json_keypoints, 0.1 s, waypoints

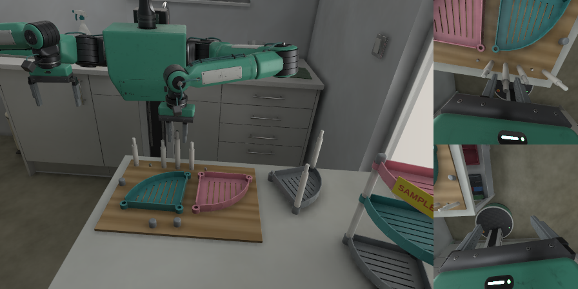R 434 -252 235, 0 0 -100, 0 -100 0, 110. L 494 131 134, 0 0 -100, -13 -99 0, 38. Base. Camera 1355 165 631, -85 10 -52, 9 99 5
{"right": {"points": [434.1, -251.6, 354.5, 433.8, -186.5, 234.6, 433.8, -316.5, 234.5]}, "left": {"points": [493.8, 131.6, 254.1, 490.3, 102.3, 134.2, 497.9, 159.7, 133.9]}, "base": [0.0, 0.0, 0.000]}

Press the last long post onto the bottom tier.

{"right": {"points": [433.8, -252.2, 354.5, 433.7, -187.1, 234.5, 433.6, -317.1, 234.4]}, "left": {"points": [492.7, 131.7, 217.3, 489.3, 102.3, 97.4, 497.0, 159.7, 97.1]}, "base": [-0.2, 0.1, 0.000]}
